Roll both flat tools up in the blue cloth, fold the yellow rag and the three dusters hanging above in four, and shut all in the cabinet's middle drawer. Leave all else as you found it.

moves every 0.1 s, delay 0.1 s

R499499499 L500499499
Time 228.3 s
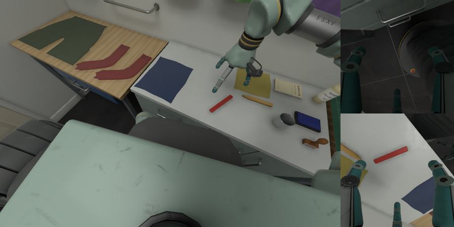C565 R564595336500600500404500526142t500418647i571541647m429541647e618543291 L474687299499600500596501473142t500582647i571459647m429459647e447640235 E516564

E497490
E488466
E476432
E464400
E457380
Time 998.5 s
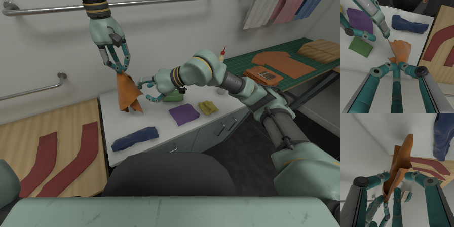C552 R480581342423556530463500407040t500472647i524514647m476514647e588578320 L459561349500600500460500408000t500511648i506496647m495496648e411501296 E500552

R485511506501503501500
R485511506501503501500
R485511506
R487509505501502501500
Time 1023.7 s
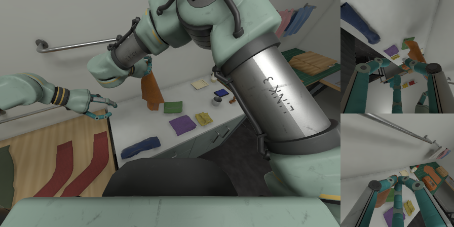C553 R474566366530537588595500468000t500492648i506504648m496505648e517509300 L433596325557575535450497586040t500528647i524486647m476486646e358551248 E500552

hold
hold
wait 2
L499499508501502498500
L498500518501504497500
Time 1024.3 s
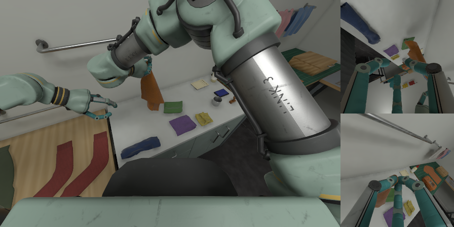C553 R474566366530537588595500468000t500492648i506504648m496505648e517509300 L433596325557575535450497586040t500528647i524486647m476486646e358551248 E500552

L496502532502507494500
L495504542503509492500e510506533
L496507547503511490500e513508538
L499509547503511490500
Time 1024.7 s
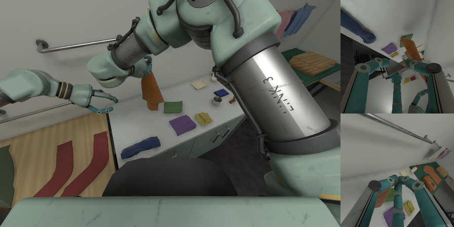C553 R474566366530537588595500468000t500492648i506504648m496505648e517509300 L431597338566569531458499591040t500528647i524486647m476486646e360553257 E500552

L503510544504511490500
L507511540504511490500
L510512535504512490500
L514514531504512490500e527530540
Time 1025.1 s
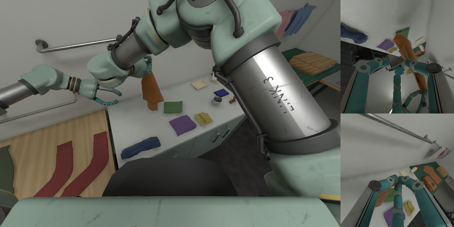C553 R474566366530537588595500468000t500492648i506504648m496505648e517509299 L433601351577560523471501596040t500528647i524486647m476486646e367559270 E500552

L517516527503513490500e532535542
L521518524503514489500e537539541
L524520521502514489500e542540541
L526521519502514489500e548540540
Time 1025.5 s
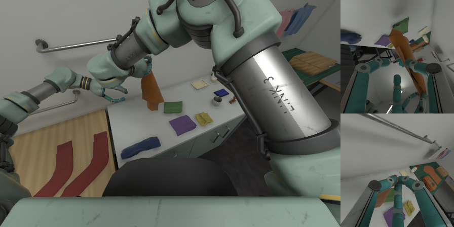C553 R474566366530537588595500468000t500492648i506504648m496505648e517508300 L439607360586549512486500599040t500528647i524486647m476486646e377570283 E500552

L524519514501512491500e547536535
L519515510501509494500e541528528
L512509504
hold
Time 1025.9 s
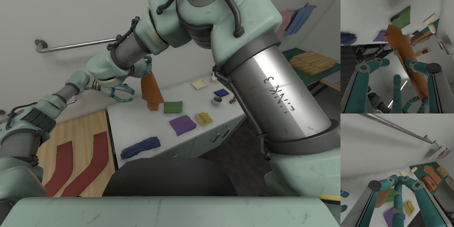C553 R474566366530537588595500468000t500492648i506504648m496505648e517508299 L445612364591542502498500600040t500528647i524486647m476486646e389580291 E500552

L503500498500501499500
hold
hold
hold
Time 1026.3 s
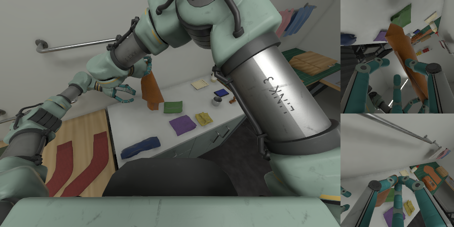C553 R474566366530537588595500468000t500492648i506504648m496505648e517508299 L446613364591541501499500600040t500528647i524486647m476486646e390580292 E500552

hold
hold
hold
hold
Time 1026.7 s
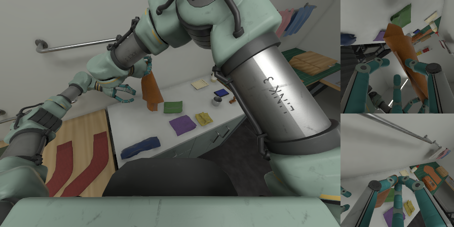C553 R474566366530537588595500468000t500492648i506504648m496505648e517508299 L446613364591541501499500600040t500528647i524486647m476486646e390580292 E500552

hold
hold
hold
hold
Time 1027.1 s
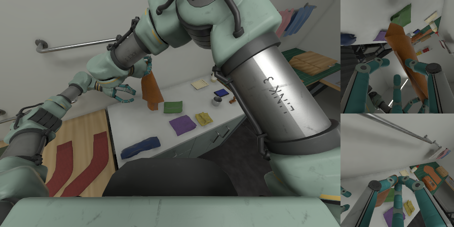C553 R474566366530537588595500468000t500492648i506504648m496505648e517508299 L446613364591541501499500600040t500528647i524486647m476486646e390580292 E500552

hold
hold
hold
hold
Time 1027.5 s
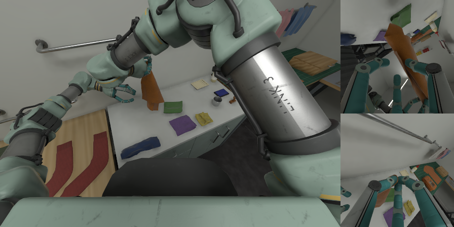C553 R474566366530537588595500468000t500492648i506504648m496505648e517508299 L446613364591541501499500600040t500528647i524486647m476486646e390580292 E500552

hold
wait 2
L507501498
L514503498e510511504
L520506498e513517502
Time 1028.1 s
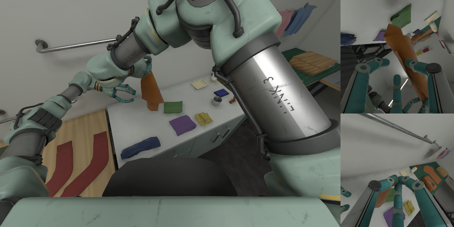C553 R474566366530537588595500468000t500492648i506504648m496505648e517508299 L446613364591541501499500600040t500528647i524486647m476486646e391581292 E500552

L523507498e515520502
L523509498e515519502
L523508498e516518503
L522507498e516516503
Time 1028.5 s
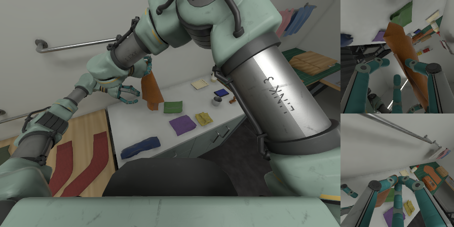C553 R474566366530537588595500468000t500492648i506504648m496505648e517508299 L453616364591541501499500600040t500528647i524486647m476486646e394587292 E500552

L519506498e514513503
L514503499e511507503
Le508504503
hold
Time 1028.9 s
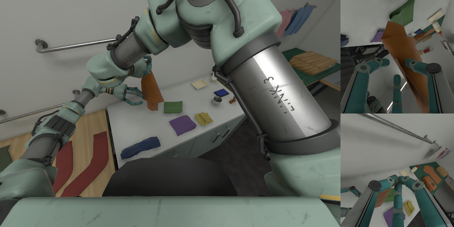C553 R474565366530537588595500468000t500492648i506504648m496505648e517508299 L458618364591541501499500600040t500528647i524486647m476486646e397591292 E500552

hold
hold
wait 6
Lt500495500i496502500m503502500
hold
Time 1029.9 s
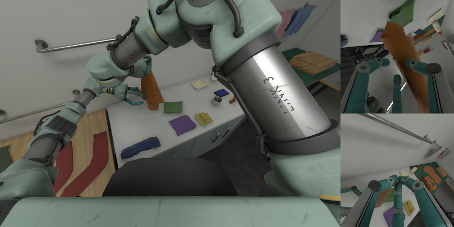C553 R474566366530537588595500468000t500492648i506504648m496505648e517508299 L459618364591541501499500600040t500528647i524486646m476486646e397591292 E500552

Lt500495500i496502500
Lt500495500i496502500m503502500
Lt500495500i496502500m503502501
Lt500495500i496503500m503502501
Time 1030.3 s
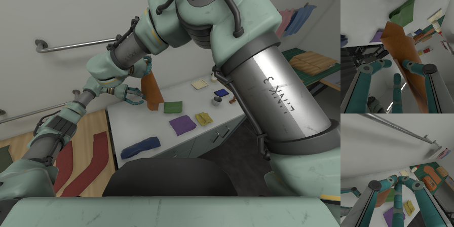C553 R474565366530537588595500468000t500492648i506504648m496505648e517508299 L459618364591541501499500600027t500520647i519489647m480488646e397591292 E500552

Lt500495500i496503500m504502500
Lt500495500i496503500m505503500
Lt500495500i495502500m505503500
Lt500495500i495502500m505503500
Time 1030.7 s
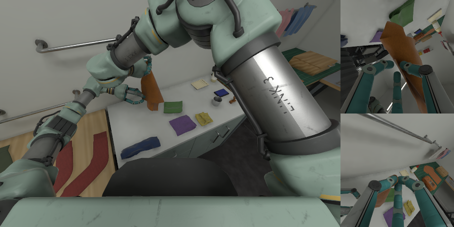C553 R474565366530537588595500468000t500492648i506504648m496505648e517508299 L459618364591541501499500600017t500515647i515492647m484491647e397591292 E500552

Lt500495500i495502500m505503500
Lt500495500i495503500m505503500
Lt500495500i495503500m505503500
Lt500495500i495503500m505503500
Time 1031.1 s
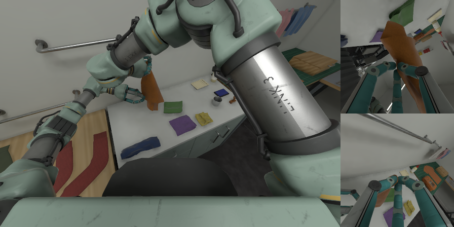C553 R474565366530537588595500468000t500492648i506504648m496505648e517508299 L459618364591541501499500600004t500508647i509494647m490494647e397591292 E500552

Lt500494499i494504499m506503499
Lt500493499i493505499m506504499
Lt500497498i497503498m507505498
Lt500495498i495504497m505503498
Lt500488494i487509492m512507492
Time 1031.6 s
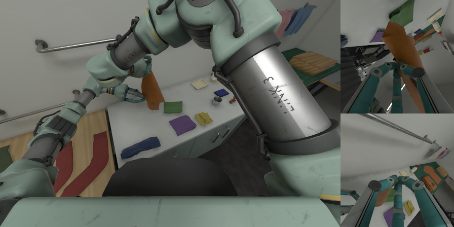C553 R474566366530537588595500468000t500492648i506504648m496505648e517508299 L459618364591541501499500600002t500508649i508494649m492495649e397591292 E500552

Lt500482491i479513487m519511487
Lt500478487i474516481m524515481
Lm524515482
hold
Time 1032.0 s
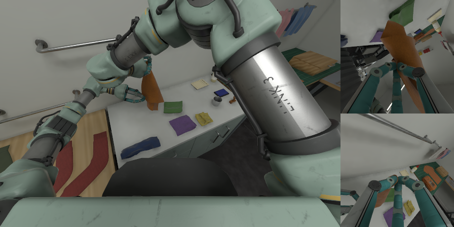C553 R474566366530537588595500468000t500492648i506504648m496505648e517508299 L459618364591541501499500600000t500506648i507495649m493495648e397591292 E500552

hold
hold
hold
hold
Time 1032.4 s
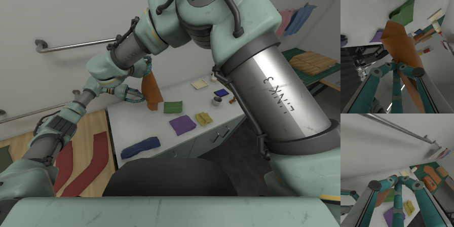C553 R474566366530537588595500468000t500492648i506504648m496505648e517508299 L459618364591541501499500600000t500506648i507495649m493495648e397591292 E500552

hold
hold
hold
hold
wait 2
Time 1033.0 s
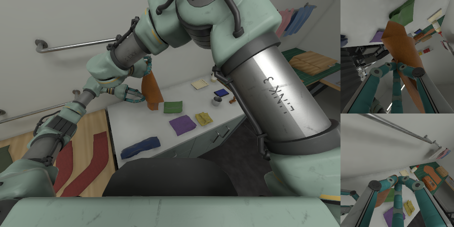C553 R474566366530537588595500468000t500492648i506504648m496505648e517508299 L459618364591541501499500600000t500506648i507495649m493495648e397591292 E500552

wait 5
R502498498499500501500 L500497496500499501500
R503498497498501502500 L498495495500499502500
R505499496497502503500 L495492492500498504500e494501494
R506499494495504504500 L493490489500498506500e490500492
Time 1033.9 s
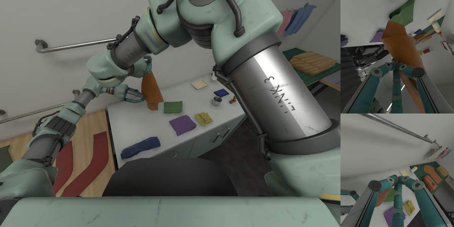C553 R474565366530538588595500468000t500492648i506504648m496505648e517508299 L458618363591541502498500600000t500506648i507495649m493495648e396591291 E500552

R508500493493505505500 L490486486501497508500e484498488
R508500492491507506500 L488484483501496510500
R509500491490508507500 L487482482501496511500
R510500491490508508500 L486481480500496511500
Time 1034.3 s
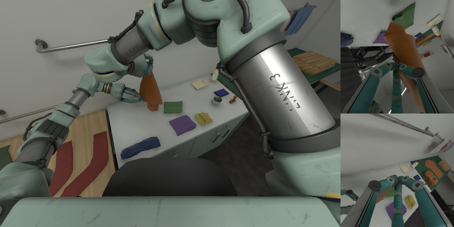C553 R476566364533547582592503462000t500492648i506504648m496505648e520508300 L454614359587550506494499600000t500506648i507495649m493495648e389590286 E500552

R509501491489508508500 L487481480500496512500
R510501491489508508500 L487480480500495512500
R508502490488509508500 L488480480500495512500
R508502490489509509500 L488480481500495512500
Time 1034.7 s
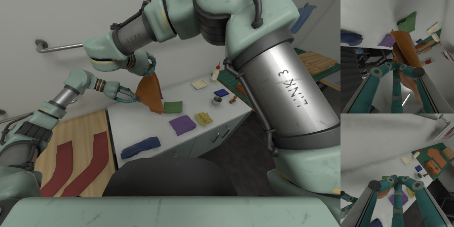C553 R479567361535558574589505454000t500492648i506504648m496505648e523507302 L450609355580559509490498599000t500506648i507495649m493495648e382585282 E500552

R507502490490509510500 L489481481500496512500
R507502490492509511500 L490481481500496512500
R506503490492509511500 L491480482500496512500
R506504491493509512500 L492480482499496513500
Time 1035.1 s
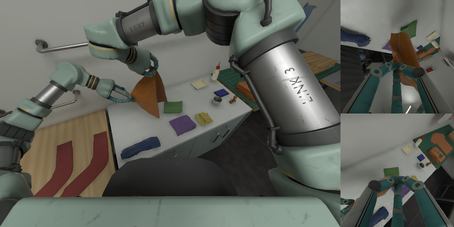C553 R481569358535571562582509444000t500492648i506504648m495505648e528508304 L445603348569571514484496599000t500506648i507495649m493495648e375577277 E500552

R505505491493508512500 L493479482498496513500
R505505491493509512500 L493479482498496513500
R505505491493509512500 L493478482498496513500
R505506490492509512500 L493479483498496513500
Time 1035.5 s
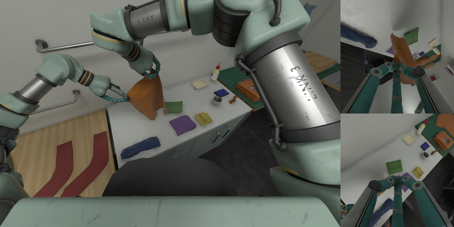C553 R482571355531579554576514436000t500492648i505504648m495505648e531510306 L442598344559579516480495598000t500506648i507495649m493495648e372571276 E500552

R505506491492509511500 L494479483498496513500
R505506490492509511500 L495480483498496513500
R506507491493509511500 L496482483498497513500
R505507490493509512500 L496484483498497513500
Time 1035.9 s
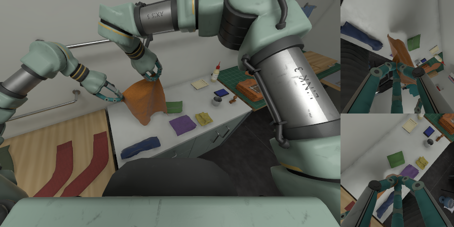C553 R483574352525587542566517426000t500492648i505504648m495504648e537513309 L439591338545588517476494597000t500506648i507495649m493495648e371561276 E500552

R506508490493509512500 L497487483498497513500
R505508489493509512500 L497489483498496513500e501477504
R506509489492509511500e519519510 L498492484498496513500
R506509488492509511500 L499495484497497513500
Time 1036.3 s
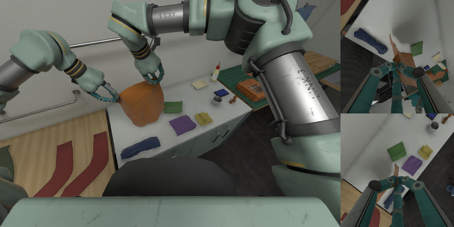C553 R484576349517592534557519420000t500492648i505504647m495504648e542516312 L437588334533593517474492596000t500507648i507495649m493495648e371556277 E500552

R506511487492510510500 L499498484497498513500
R506511486492510510500 L499498485496498513500
R506511485491510509500 L500498485496499513500
R506511485491509509500 L500498485496499512500
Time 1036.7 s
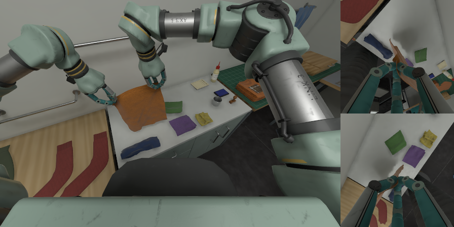C552 R486584355509597523544517412000t500492648i505504647m495504648e551526326 L437590339517598514472491596000t500507648i507495649m493495648e373552291 E500552

R505511485492509508500 L502499485496499512500
R505510486493508507500 L502498487497499511500
R504509487494507506500 L502498489498499509500
R504508490495506505500 L501498491498499507500
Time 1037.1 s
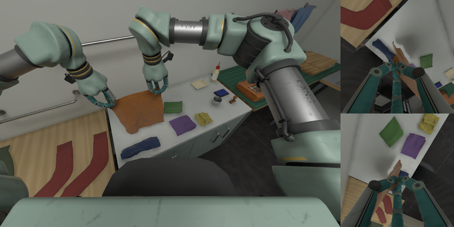C552 R487587351502599514535512407000t500492648i505504647m495504648e555531327 L437590335505599510472491596000t500507648i507495649m493495648e375548293 E500552

R503506492496505504500 L501499493498499506500
R502504494497503503500 L501499495
R502501496 L501499496
hold
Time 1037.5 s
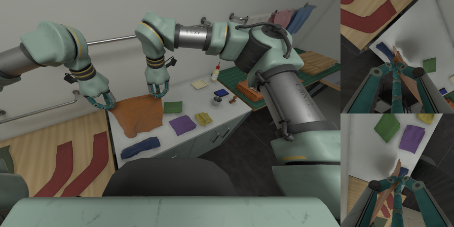C552 R488590349498600509529509405000t500492648i505504647m495504648e558535328 L436590333498600508471491595000t500507648i507495649m493495648e377545295 E500552

R502499498
hold
hold
hold
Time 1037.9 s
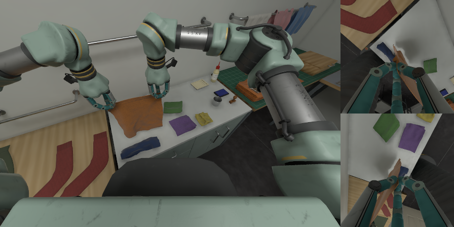C552 R488590348498600508529509405000t500492648i505504647m495504648e558535328 L436590332497600508471491595000t500507648i507495649m493495648e377545295 E500552

hold
hold
hold
hold
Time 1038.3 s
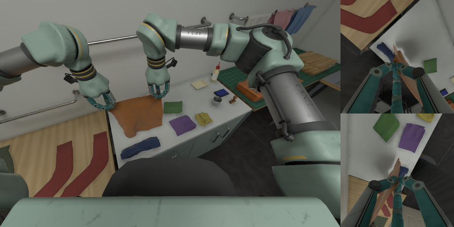C552 R488590348498600508529509405000t500492648i505504647m495504648e558535328 L436590332497600508471491595000t500507648i507495649m493495648e377545295 E500552

hold
Li477516482
hold
hold
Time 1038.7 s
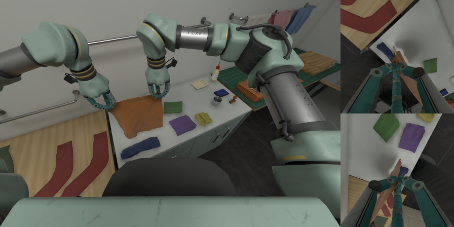C552 R488590348498600508529509405000t500492648i505504647m495504648e558535328 L436590332497600508471491595000t500507648i505494648m493495648e377545295 E500552

hold
hold
hold
hold
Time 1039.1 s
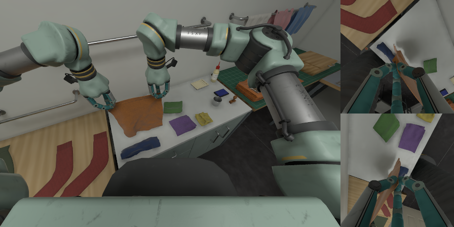C552 R488590348498600508529509405000t500492648i505504647m495504648e558535328 L436590332497600508471491595000t500507648i505494648m493495648e377545295 E500552

hold
hold
hold
hold
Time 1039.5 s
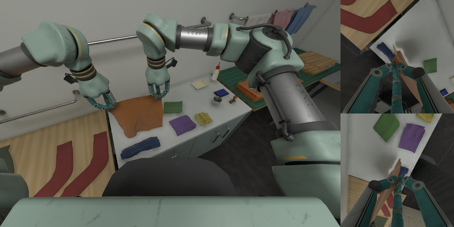C552 R488590348498600508529509405000t500492648i505504647m495504648e558535328 L436590332497600508471491595000t500507648i505494648m493495648e377545295 E500552

hold
hold
hold
hold
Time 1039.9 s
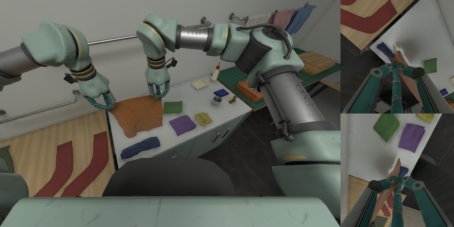C552 R488590348498600508529509405000t500492648i505504647m495504648e558535328 L436590332497600508471491595000t500507648i505494648m493495648e377545295 E500552

hold
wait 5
R503499499500501500500 L503498499 B500500501
R505499499 L504498501500501500500 B500500504
R507499499500502500500 L507498502 B500500507
